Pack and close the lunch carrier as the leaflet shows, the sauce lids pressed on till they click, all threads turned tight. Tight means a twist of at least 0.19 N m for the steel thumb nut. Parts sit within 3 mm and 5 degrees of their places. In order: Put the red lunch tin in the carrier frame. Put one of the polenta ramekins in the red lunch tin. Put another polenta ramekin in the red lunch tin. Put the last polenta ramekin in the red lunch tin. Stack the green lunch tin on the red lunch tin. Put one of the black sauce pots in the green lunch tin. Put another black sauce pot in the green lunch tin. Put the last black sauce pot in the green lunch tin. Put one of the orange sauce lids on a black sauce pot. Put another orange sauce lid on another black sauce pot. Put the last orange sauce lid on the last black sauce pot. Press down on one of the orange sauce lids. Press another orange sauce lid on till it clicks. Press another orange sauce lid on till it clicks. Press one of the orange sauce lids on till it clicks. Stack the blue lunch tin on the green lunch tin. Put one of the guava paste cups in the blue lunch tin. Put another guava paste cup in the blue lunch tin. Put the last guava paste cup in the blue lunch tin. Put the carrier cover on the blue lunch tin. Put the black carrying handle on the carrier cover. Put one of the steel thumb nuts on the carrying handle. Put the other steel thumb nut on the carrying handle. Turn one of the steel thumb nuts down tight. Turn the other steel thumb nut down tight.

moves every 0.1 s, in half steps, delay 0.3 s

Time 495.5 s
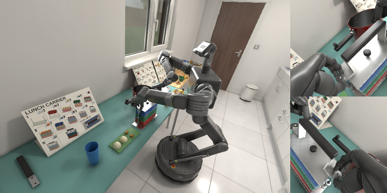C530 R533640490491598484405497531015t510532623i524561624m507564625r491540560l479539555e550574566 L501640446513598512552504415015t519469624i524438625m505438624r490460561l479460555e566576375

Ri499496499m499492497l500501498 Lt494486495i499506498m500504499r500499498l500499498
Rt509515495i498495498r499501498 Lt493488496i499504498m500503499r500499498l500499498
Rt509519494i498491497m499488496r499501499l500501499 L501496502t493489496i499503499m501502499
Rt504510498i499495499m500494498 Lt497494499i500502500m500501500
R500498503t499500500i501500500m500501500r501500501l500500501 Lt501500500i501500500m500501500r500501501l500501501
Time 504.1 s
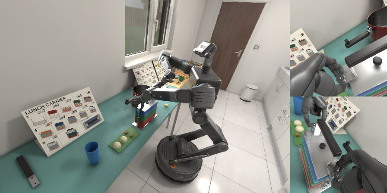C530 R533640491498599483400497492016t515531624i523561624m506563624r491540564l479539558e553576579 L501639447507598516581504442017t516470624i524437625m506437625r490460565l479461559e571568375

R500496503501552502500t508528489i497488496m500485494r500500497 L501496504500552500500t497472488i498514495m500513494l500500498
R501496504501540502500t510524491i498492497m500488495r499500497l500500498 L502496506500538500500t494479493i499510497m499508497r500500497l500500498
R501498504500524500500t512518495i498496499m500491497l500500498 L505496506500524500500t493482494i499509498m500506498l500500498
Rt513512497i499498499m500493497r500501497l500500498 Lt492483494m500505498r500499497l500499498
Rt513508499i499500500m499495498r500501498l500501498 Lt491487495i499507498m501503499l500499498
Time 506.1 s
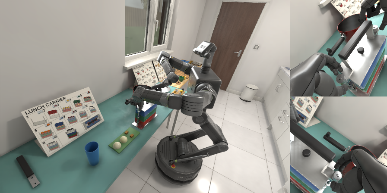C530 R533639491490598486410497543032t515523624i524570625m507571625r491540563l478540555e549574563 L500639447514598510541504409032t516477624i524430626m506430625r490459562l478459556e563578377

Rr499500502l501500501
Rl501499502 Ll501501501
Rl501500501 Lr500501501
Rr500500501l500499501
L502498499
Ll500501501
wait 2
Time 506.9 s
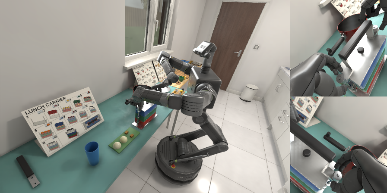C530 R533639491490598486410497543032t515523624i524570625m507570625r490540566l478539560e549574563 L500639447514598510541504409032t515477624i524430626m506429626r490460566l479460559e563578377

R502498503t500502500i500499500m500499500 L502498503500498500500t500498500i500501500m500501500
R501498504500494500500t500507499i500496499m500496499r500500499l501501499 L505498504500492500500
R501498504500468500500t500501500i500499500m500499500r500499500l501500500 L506496501500466500500
R501498504500438500500r500499500 L504496499498438501500
R501498504498428501500r500500501 L506496501498432501500
R501498504498436501500t500498500 L505496504501440502500
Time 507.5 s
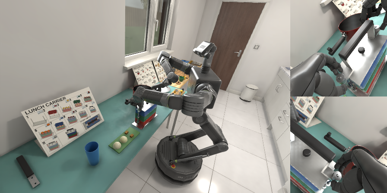C530 R532640491491599485406497534026t515527624i524568625m507568625r490540566l479539559e550574566 L501640447513598512551504414030t515475624i524431626m506430626r490460566l478461560e566577376

R500498503498456501500t500499500r500501500 L502496503500458500500
L501498502500480500500
R502498499500496500500
hold
hold
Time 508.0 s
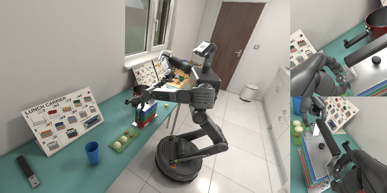C530 R532639492498598482401496489030t515524624i524569625m507569625r490540566l479539560e554576581 L501639447507598516582504443029t515475624i524431626m506430626r490460566l478461560e571567376

L504496502
Rt500502500i500497500m500497500 L502496503500500500500t500498500i500504500m500503500
Rt500504500i500495500m500495500 Lt500495500i500506500m500506500
Rt500504500i500495500 Li500506500
R503498500500502500500t500504500i500496500m500496500 Lt499496500m500505500
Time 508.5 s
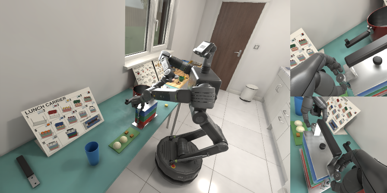C530 R532639492499598483401497489030t515524624i524569625m507569625r490540566l479539560e554576581 L501639447506598516583504444029t515475624i524431626m506430626r490460566l478461560e571566376

Rt500504499i500498499m500499499 L503498500500502500500t500492498i499505498m500504498r500500499l501499499
Rt502516495i499493497m499493497r500500498l500501498 Lt501483495i499509497m500507497r500500497l501500497
R501498502500506500500t503529489i498487495m499487494r500500497l500500497 L501498502500504500500t501483494m500507496
R501498502500524500500t504536484i497484494m499483492l501500497 L500498503500524500500t501484495i499510497m500508497r500500497l501500497
R501496502498544501500t505537483i497483494m499483492r500500497l501500497 L500496503500544500500t501483495i498510497r500500497l501499497
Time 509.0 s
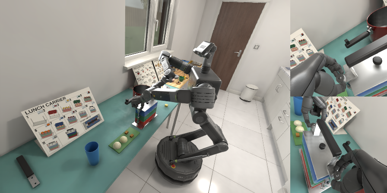C530 R533639492499598483401497489020t515528624i524563625m507564625r490540566l479539560e554576581 L501639447507598517582504443019t516471624i524437625m506437625r490460566l479461559e571567376

R501496502500558500500i497482493m499482491r500500497 L500496503500558500500t501481494i498511497m500509497
R501496502500560500500t507534485i498484494m499483492l500500498 L501496504500560500500t499479492i498512496m500509496r500500497l500500498
R502498503501550502500t509529488i498488496m500486494r500500497l500500498 L501496504501550502500t498481493r500499497l500500498
R504498505501536502500t511523492i499493498m499489496l500500498 L504496505501536502500t496483495i498511497m500506498l500500498
R504498505500520500500t513517495i499497499m499491497r500501497l500501498 L506496505500520500500t495485495i498510497m500505498r500499497l500499498
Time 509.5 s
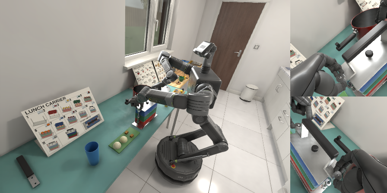C530 R533640491493598484403497522015t510531623i523559624m506563624r490540562l479539555e551575572 L500640447512598513560504420017t519469624i524437625m506438625r490460561l479460555e568575374

Rt513511497i499498499m499493497r500501497l500501498 Lt494486496m500504499r500499498l500499498
Rt512508499i499500500m500495498 Lt494489497i499508498m500503499
Rt509505499m500496498r500501498l500501499 L505496504t493491497i499506498m501502499r500499499l500499499
R501498502t506504500i499499500m500497499r500501499 Lt495493498i499504499m501501500
Rt496502500i500499500m500499500r500500501 Lt500497500i500501500m500501500
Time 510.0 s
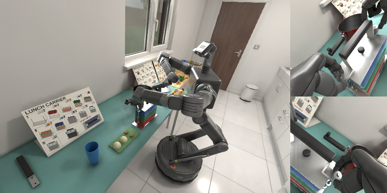C530 R533639491490598486410497543017t511530623i524560625m506564625r490541558l479540552e549575563 L500640447514598511541504409016t519469624i524437626m505439625r490459557l478459552e564578377

R501498502500494500500t494500499i501500500m500501500l500499501 L501498502498494501500t502500500i500499500m499500500r500501500l500501501
R501498504500466500500t494499499i501501500m500502500 L503498500498466501500t502501500i500498500m499500500
R501498504500438500500t496499499i500502500m500502500 L504498499500438500500t501501500i500498500m500498500
R501498504500428500500t498499500i500503500m500503500e521502579 L504498499500430500500t500502500i500497500m500498500
R501498504498436501500t500497500i500506500m500504500r500500501l501500501 L504496499500438500500t499505500i500495500m500495500r500500502l501500501
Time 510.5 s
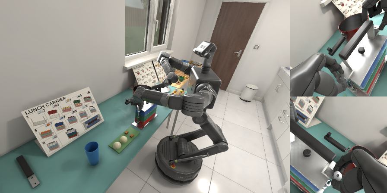C530 R532639491491598485406497534020t513528624i524561625m507565625r490541558l478540552e550575566 L500640447513598512550503414019t519471625i524436626m505437625r490459557l478459552e565577376

R500498503500456503500t502496500i500506500r500499504l501499502 L503496500500458500500t498504500m501495500r500500504l501501502
R501498502500478500500t503497500l501499505 L503498500500480500500t497502500r500501504l501501505
R502498499500494500500t503499500i500503500 Lr500500506
Rt502501501r500500502 Ll500501503
Rr500500502l500500503 Lt499500500l500500502
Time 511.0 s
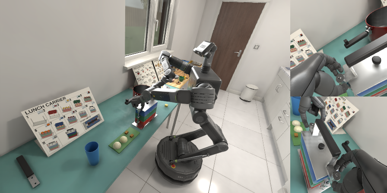C530 R532639492498598483401496489029t512524624i524567625m507569625r491540560l479539554e554576580 L501639447507598516582504443029t518476625i524431626m506432625r490460559l479460553e571567375

Rt501504500i500496500m500495500r499500504 L502498503t499494500i500507500m500505500r500500503l500500503
Rt501505500
R503498500500502500500t501505500m500495500 Lm500505500
Rt500501500i499500500m500499500r500500501 L501496502500502500500t500495499i499503499m500502499
Rt501510497i499496499m499496498r500500499l500500499 Lt501488497i499506498m500504498r500500497l500500498
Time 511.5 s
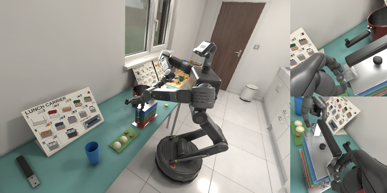C530 R532639492498598483401496489027t515525624i524567625m507567625r490540565l479539559e554576581 L501640447507598516583504444025t515473625i524433626m506433625r490460565l479461559e571566376

R501498502500502500500t502523492i498490497m499490495r500500497l500500497 L501498502l501500497
R502498503498514501500t503525491i499489496m499489495l501500497 L500498503498514501500t501489497i499506498
R500496503498536501500t502525491i499491497m500489495r500500497l501501497 L500498503498536501500i499506498r500500497l501499497
R500496503500552500500t503528489i499490497m500486494r500500497l501501497 L500498503500552500500
R500496503500560500500t505531486i498489496m499484492 L498496504503558500500t499489496i499507498m500503499r500500497l500500498
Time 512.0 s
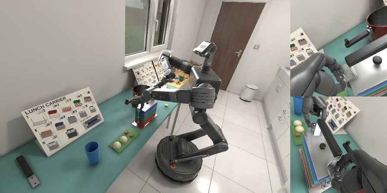C530 R533640491498598483400497491017t515530624i523561624m506563624r490540564l478539558e553576580 L501640447507598516582503443018t515469625i524436626m506436624r491460564l479461558e571567376

R501496504500556500500t507533485m499483492r500500497l500500498 L499496506503554500500t498487496i499509498m500504499r500500497l500500498
R502496503500542500500t508531486i498491496r500501497l500500498 L501496504500544500500t497489496m500503499l500500498
R501496504500528500500t510527489i498493497m499484493l500500498 L501496504498530501500i499508498r499500497l500499498
R501496504501514502500t510523492i498494498m498487495r500501497l500501498 Lt497487496m500503499r499499498l500499498
Rt511519494i499496499m498489496r500501498l500501498 Lt496486495i499508497l500499498
